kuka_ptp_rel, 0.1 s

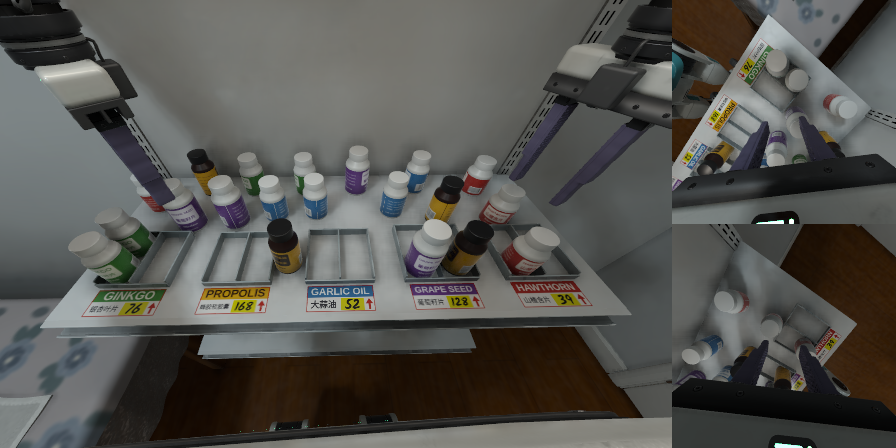R joints 123 63 -99 100 110 -107 107, 414 -342 130, -1 1 -100, -93 -38 0, 57. L joints 133 48 -116 97 -62 95 -2, 446 267 127, 0 0 -100, 71 70 0, 55. Torso joints 343. Base. Head -3 48. Camera 149 -4 351, 67 -4 -74, -6 -100 0

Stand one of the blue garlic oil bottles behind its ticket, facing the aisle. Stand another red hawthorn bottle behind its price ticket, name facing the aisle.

R: PTP_REL {A1 -0.76, A2 -3.41, A3 -0.52, A4 -4.08, A5 -2.44, A6 0.77, A7 -2.39}
L: PTP_REL {A1 -0.90, A2 -4.31, A3 0.43, A4 -2.55, A5 1.51, A6 -1.16, A7 2.66}
